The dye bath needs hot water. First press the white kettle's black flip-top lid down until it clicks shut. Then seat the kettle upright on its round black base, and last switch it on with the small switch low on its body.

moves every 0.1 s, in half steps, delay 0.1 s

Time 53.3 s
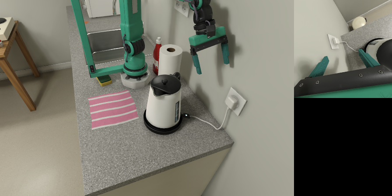C544 R559593386533589468406526476094

done
